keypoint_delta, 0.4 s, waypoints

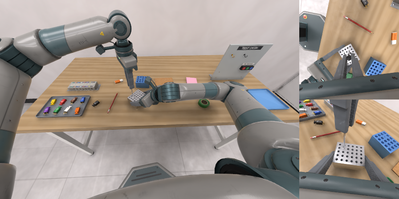R -67 458 403, -57 67 47, 63 0 77, 95. L -99 348 400, 0 100 0, -49 0 87, 14. Camera 493, 0 76 65, 100 0 0

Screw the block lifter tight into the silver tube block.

R500500500504500504496500495 L500500501469500481531500518
